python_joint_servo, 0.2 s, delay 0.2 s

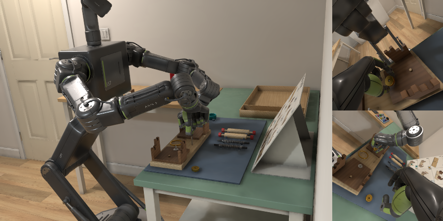R joints 68 40 -53 74 100 -89 -61, 531 -202 158, -1 0 -100, -1 100 0, 13, tips 17 27 107, 17 66 108, 6 43 74, -10 40 66, -22 39 59. L joints 73 11 -83 67 105 -107 -120, 419 40 57, 0 0 -100, 100 1 0, 4, tips 1 -34 124, 30 -62 126, 7 -44 70, -10 -42 62, -21 -41 56. Torso joints 406. Base. Camera 927 -1215 608, -41 85 -31, 91 41 -9
right.servo_j([1.192, 0.692, -0.923, 1.287, 1.744, -1.554, -1.058])
right.gripper.move(0.013)
right.move_thumb(0.017, 0.027, 0.107)
right.move_index(0.017, 0.066, 0.108)
right.move_middle(0.006, 0.043, 0.074)
right.move_ring(-0.010, 0.040, 0.066)
right.move_little(-0.022, 0.039, 0.059)
left.servo_j([1.276, 0.186, -1.450, 1.175, 1.831, -1.865, -2.087])
left.gripper.move(0.004)
left.move_thumb(0.001, -0.034, 0.124)
left.move_index(0.030, -0.062, 0.126)
left.move_middle(0.007, -0.044, 0.070)
left.move_ring(-0.010, -0.042, 0.062)
left.move_little(-0.021, -0.041, 0.056)
torso.move(0.406)
base.move(0.000, 0.000, 0.000)

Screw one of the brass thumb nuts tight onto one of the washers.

right.move_thumb(0.017, 0.027, 0.106)
right.move_little(-0.021, 0.039, 0.059)
left.servo_j([1.275, 0.186, -1.450, 1.175, 1.830, -1.865, -2.088])
left.gripper.move(0.018)
left.move_thumb(0.013, -0.023, 0.124)
left.move_index(0.018, -0.070, 0.125)
left.move_middle(0.007, -0.044, 0.069)
left.move_little(-0.022, -0.041, 0.056)
